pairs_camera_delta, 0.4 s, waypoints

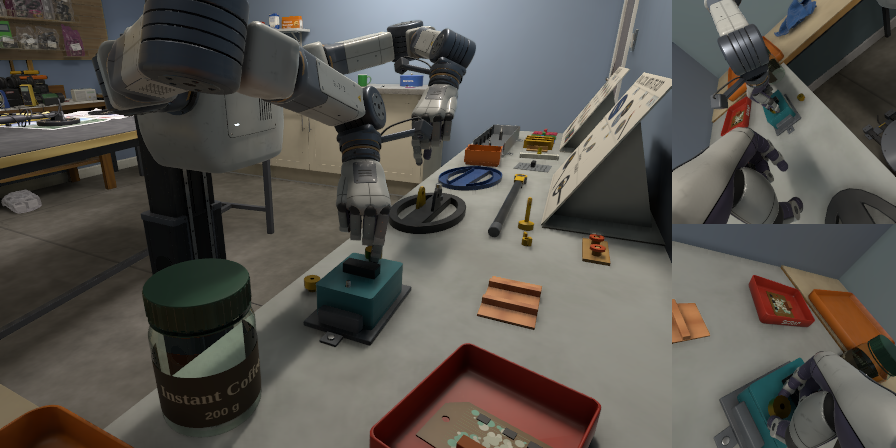R 58 41 669, 1 93 37, 4 37 -93, 11, tips 16 28 124, 15 64 125, 7 45 62, -10 43 56, -22 42 51. L 176 -137 868, 1 94 35, 47 -32 82, 21, tips 15 -22 124, 15 -72 125, 7 -43 74, -10 -41 66, -21 -39 60. Camera 354, -1 -93 -35

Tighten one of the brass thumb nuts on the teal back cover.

R: position x=+1 y=-1 z=+1 rotation rx=-0.4 ry=+26.2 rz=+10.9 grip=-11 thumb thumb_x=+4 thumb_y=+20 thumb_z=-6 index index_x=+3 index_y=-22 index_z=-8 middle middle_x=+0 middle_y=-1 middle_z=+1 ring ring_x=+0 ring_y=+0 ring_z=+0 little little_x=+1 little_y=-1 little_z=+1 | L: position x=+1 y=-1 z=+0 rotation rx=-0.1 ry=-0.1 rz=+0.0 grip=+1 thumb thumb_x=+0 thumb_y=+1 thumb_z=+0 index index_x=+0 index_y=+0 index_z=+0 middle middle_x=+0 middle_y=+0 middle_z=+0 ring ring_x=+0 ring_y=+0 ring_z=-1 little little_x=+0 little_y=+0 little_z=+0
